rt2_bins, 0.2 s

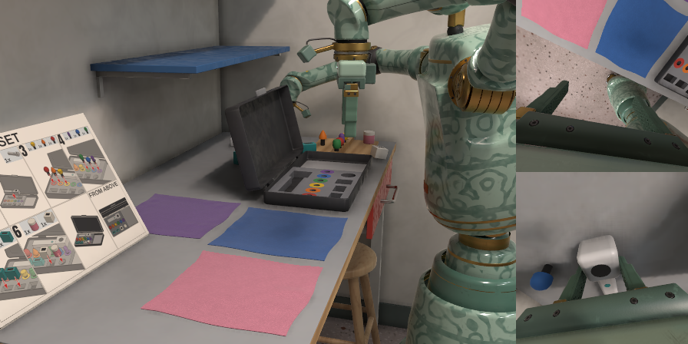R 603 -544 34, 34 -3 -94, 7 100 -1, 54. L 383 376 267, 0 0 -100, 0 -100 0, 110. Base. Camera 438 1433 469, 11 -96 -27, -99 -11 -1

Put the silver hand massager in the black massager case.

0 126 129 138 128 128 128 154 128 128 128 128 128 128 0 128 128 128
